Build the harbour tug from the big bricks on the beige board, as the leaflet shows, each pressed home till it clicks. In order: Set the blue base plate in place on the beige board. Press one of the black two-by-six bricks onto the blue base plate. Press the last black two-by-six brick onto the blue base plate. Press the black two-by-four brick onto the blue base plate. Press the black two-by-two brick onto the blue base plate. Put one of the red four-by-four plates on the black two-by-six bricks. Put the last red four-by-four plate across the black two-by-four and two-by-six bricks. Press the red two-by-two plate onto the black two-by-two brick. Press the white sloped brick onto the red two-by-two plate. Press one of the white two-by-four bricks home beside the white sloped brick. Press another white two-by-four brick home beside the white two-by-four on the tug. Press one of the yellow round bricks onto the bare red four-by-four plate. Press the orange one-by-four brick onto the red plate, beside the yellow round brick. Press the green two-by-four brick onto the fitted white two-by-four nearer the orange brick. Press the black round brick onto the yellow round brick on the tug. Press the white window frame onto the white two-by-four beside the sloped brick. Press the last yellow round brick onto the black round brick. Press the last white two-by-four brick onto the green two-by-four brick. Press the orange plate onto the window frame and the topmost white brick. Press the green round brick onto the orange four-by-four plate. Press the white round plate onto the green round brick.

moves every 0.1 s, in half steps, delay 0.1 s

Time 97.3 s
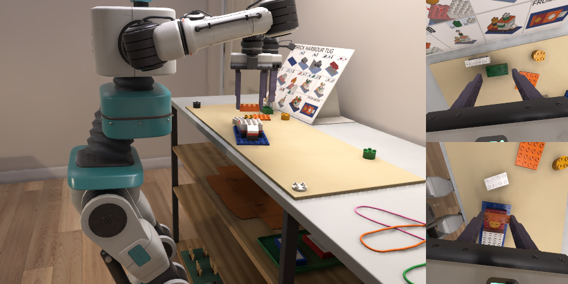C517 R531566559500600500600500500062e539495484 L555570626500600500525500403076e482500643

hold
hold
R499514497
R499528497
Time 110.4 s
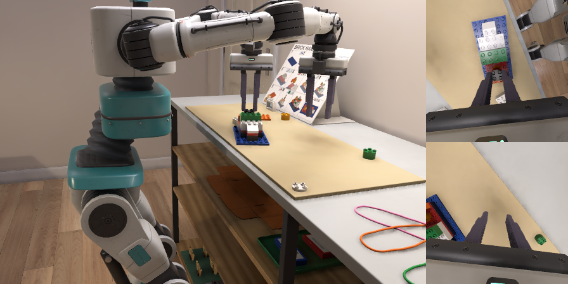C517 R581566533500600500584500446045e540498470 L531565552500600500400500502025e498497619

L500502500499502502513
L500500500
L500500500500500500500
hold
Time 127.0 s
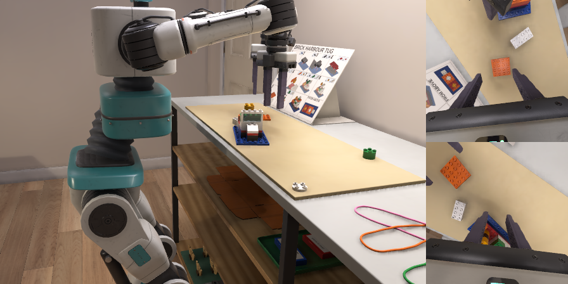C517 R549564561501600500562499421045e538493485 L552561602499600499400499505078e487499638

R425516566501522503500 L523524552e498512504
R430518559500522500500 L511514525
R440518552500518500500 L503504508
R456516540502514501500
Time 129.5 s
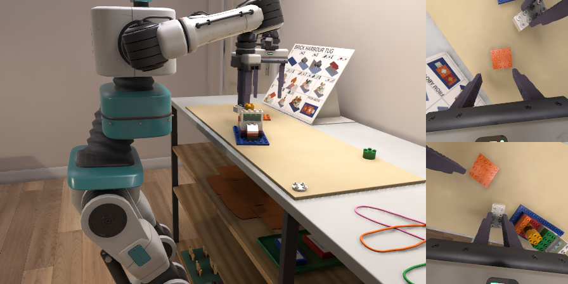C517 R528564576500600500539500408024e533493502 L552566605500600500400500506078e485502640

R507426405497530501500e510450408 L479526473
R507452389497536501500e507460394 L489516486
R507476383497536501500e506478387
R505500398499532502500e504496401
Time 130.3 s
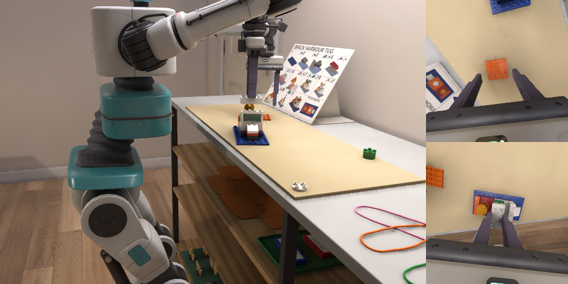C517 R531552540500600500501500400024e535483465 L547570600500600500400500506078e485504641

R500504500
hold
hold
R500514500500502500500
R499526502
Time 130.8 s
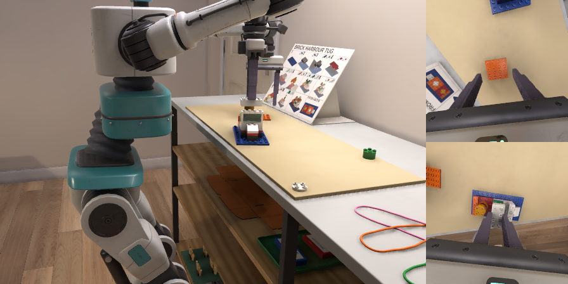C517 R531554540500600500501500400024e536483465 L547570600500600500400500506078e485504641

R499526502
R500518500
R500514500
R500514500
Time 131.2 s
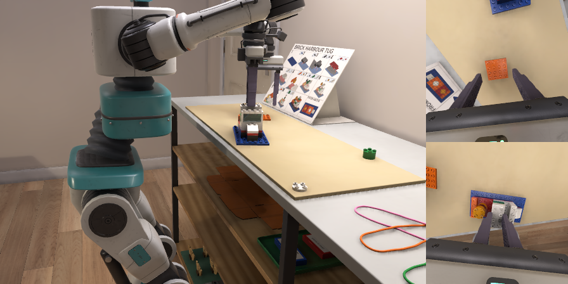C517 R531559540500600500500500400024e536486465 L547570600500600500400500506078e485504641

R500522500
R500528500
R500530500
hold
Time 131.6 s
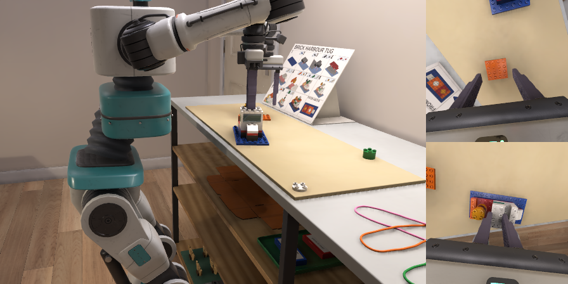C517 R531561540501600500500500400025e537487465 L547570600500600500400500506078e485504641

hold
R500514500 L502520501
R500502500 L502538501
R500500500 L502544501
L500538500e503510499
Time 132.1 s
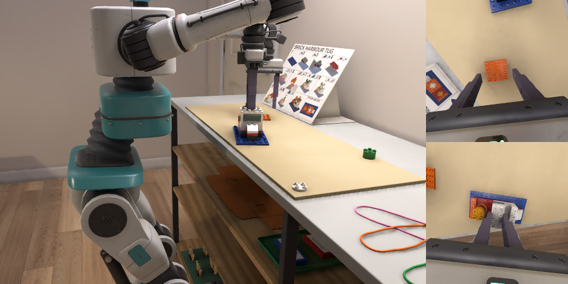C517 R531561540501600500500500400024e537487465 L547574600500600500400500506078e485506641

L500528500
R498500499499500502513 L500520500500502500468
hold
hold
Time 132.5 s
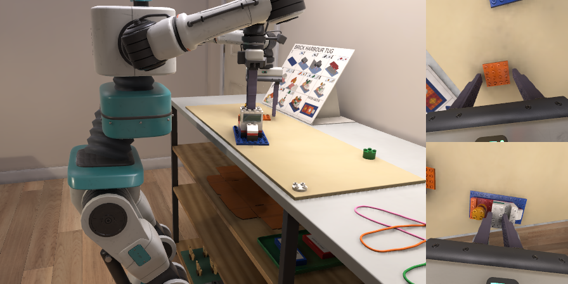C517 R531561540500600500500500400024e537487465 L547581600500600500400500507078e485508641

hold
L500500500
R500500500500500500500
hold
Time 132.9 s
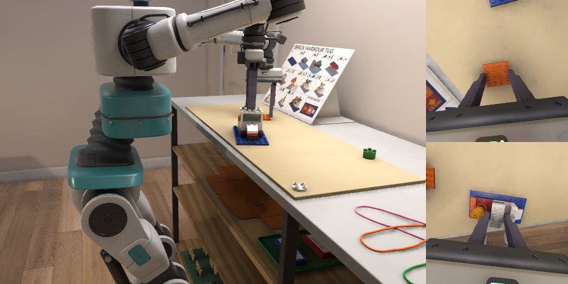C517 R530561540500600500500500400037e537487465 L547581600500600500400500507057e485509641

hold
R503496499 L501496498
R509476495500498500500 L499472493
R521456487500496500508 L496442483500498500500
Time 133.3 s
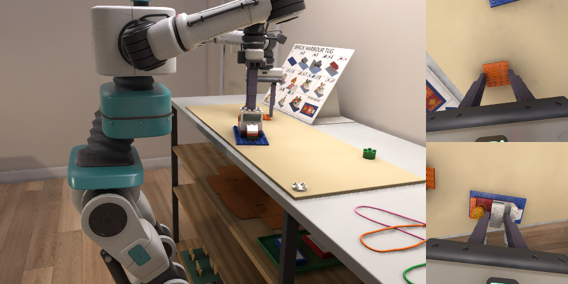C517 R531560539500600500500500400037e537487465 L547580600500600500400500507057e485508641

R555462465500492500500e491492461 L486422452
R588482443500486500500e493508447 L479416419500498500500
R604500432500482500500e495520446 L474426395500498500500e527454457
R608510432500482500500e497526453 L472440385499496502500e532458446
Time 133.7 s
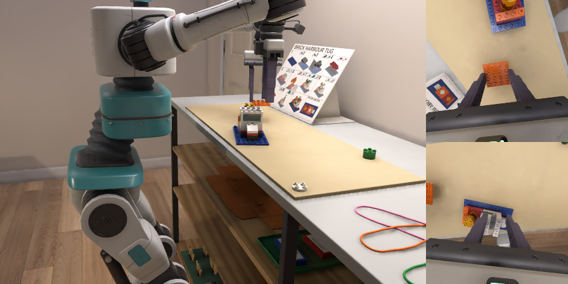C517 R542553532500600500507500400045e535486457 L545566590500600500400500506057e487502638

R608518432500482500500e499528462 L468456379499496502500e536470437
R607524431498482499500e499526471 L468466374499496502500e537476431
R607528431499482497500e501524483 L468476373500496500500e536478422
R606528433499482497500e504524491 L468486374498496499500e532482418
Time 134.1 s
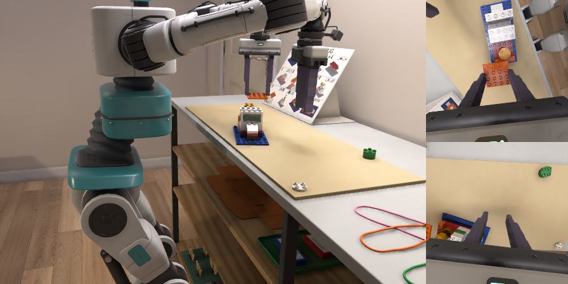C517 R569557515499600500522500402045e535492449 L537554560500600501400500502057e495494624

R605530435499482497500e507524503 L472496389
R605532435499482497500e510524513 L478506412497498501500
R602534437499484497500e510522522 L487512444
R592536444499484497500 L493514475
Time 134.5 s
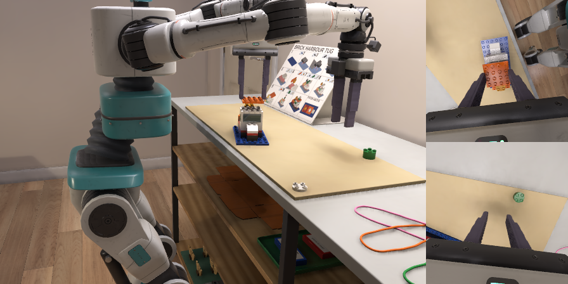C517 R592564500499600500535501406045e536497449 L531554537500600500400500500049e501491607

R572530460499488497500 L499510493
R543520477499492497500
L500500500
hold
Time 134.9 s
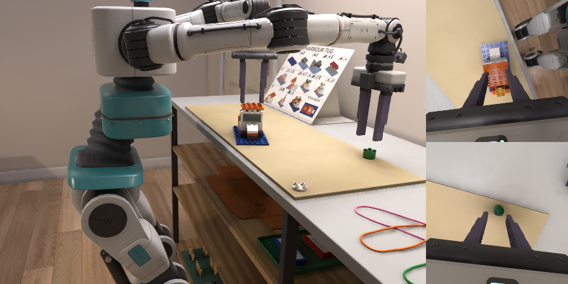C517 R604569492499600500542501409045e539502456 L531555536500600500400500500046e502492605

R500500500500500500500 L500500500500500500526
hold
hold
hold
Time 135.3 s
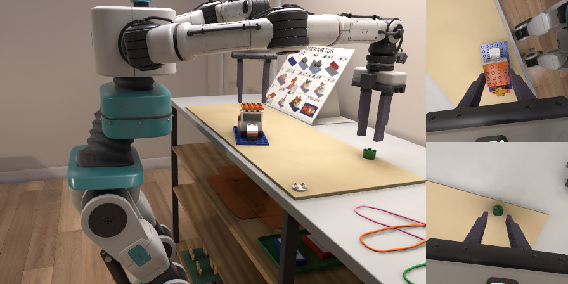C517 R604570492499600500542500409045e539502456 L531555536500600500400500500070e502492605

hold
L501504503
L502508505
L502510505
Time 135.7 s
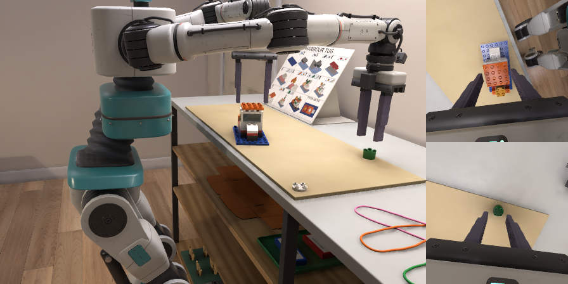C517 R604570492499600500542500409045e539502456 L531556536500600500400500500072e502492605

L501512503500498500474
hold
hold
hold
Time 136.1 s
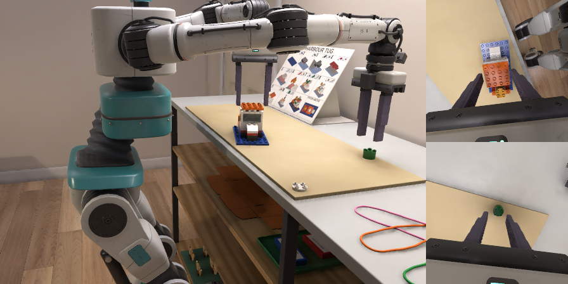C517 R604570492499600500542500409045e539502456 L531558536500600500400500499072e502493606

hold
hold
hold
L500496500
L500492500
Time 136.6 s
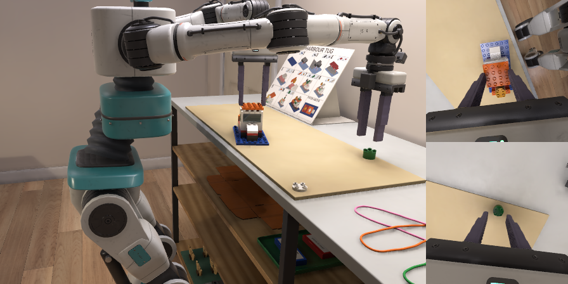C517 R604570492499600500542500409045e539502456 L531558537500600500400500499057e502493606

L499490497
L496490494
L496492494
hold
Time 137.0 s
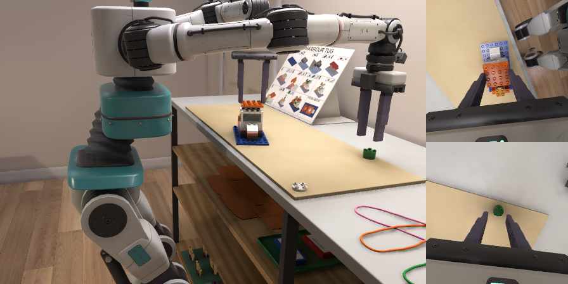C517 R604570492499600500542500409045e539502456 L531556536500600500400500499057e502492605

hold
L500508500
L499516497500502500500
L499516497
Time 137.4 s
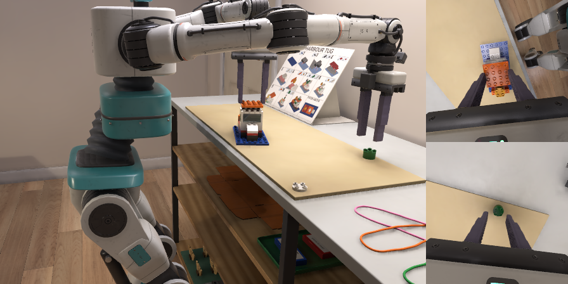C517 R604570492499600500542500409045e539502456 L531556536500600500400500499057e502492605

L500512500
L500512500
L500518500
L500532500
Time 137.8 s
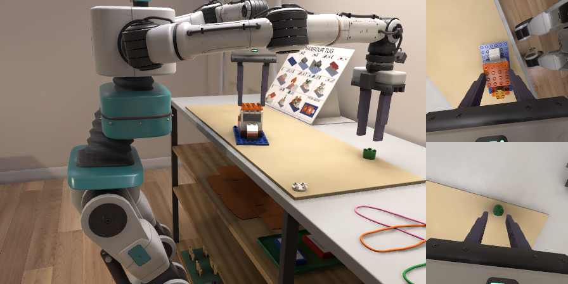C517 R604569492499600500542500409045e539502456 L531558535500600500400500500057e502493605

L499544502500500500500
L501546503
hold
hold
L499522502
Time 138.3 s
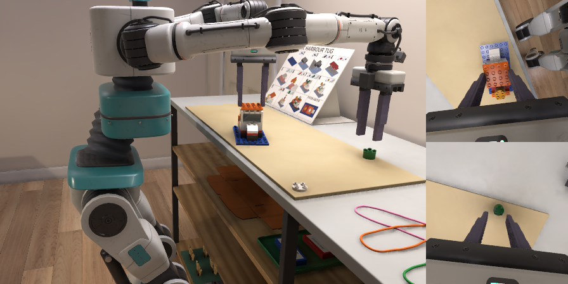C517 R604569492499600500542500409045e539502456 L531558535501600500400501500057e502494605

L499502502
L501498503
L501498503
L499500502
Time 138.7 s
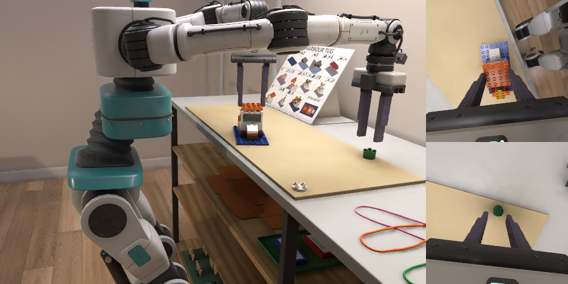C517 R604570492499600500542500409045e539503456 L531558536500600500400500500057e502494605

R500500500 L502506501500498500500e498496504
L502510501e499498502
L502516501e500502500
L499528502
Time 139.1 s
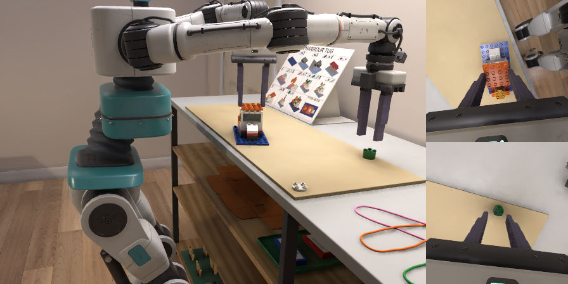C517 R604569492499600500542500409045e539502456 L531558536500600499400500500057e502493606

L499540502
L499540502
L499536502
hold
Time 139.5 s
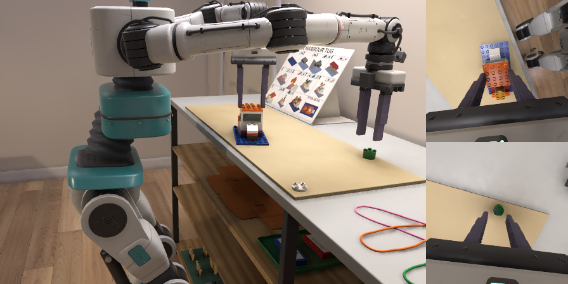C517 R604569492499600500542500409045e539502456 L531559536501600500400501499057e502494605

hold
R509526500500498500500 L501518503
R512546499 L501504503
R509542500 L499500502
R504526500501500498468 L499500502502500501513
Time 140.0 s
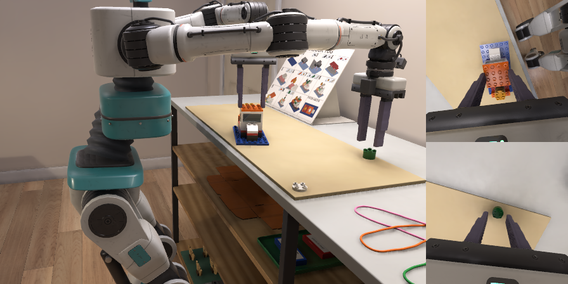C517 R605575492499600500543500410045e539505457 L531559536501600500400501499057e502494606

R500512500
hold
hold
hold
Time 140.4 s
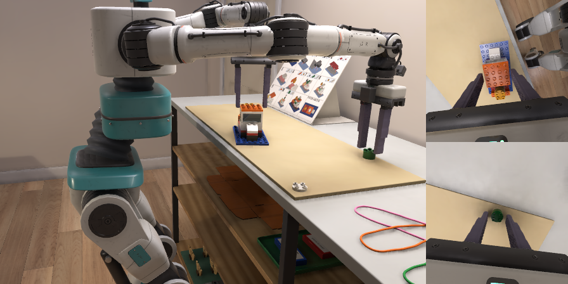C517 R606578492500600500543500410045e539507456 L531559536500600500400500499070e502494605

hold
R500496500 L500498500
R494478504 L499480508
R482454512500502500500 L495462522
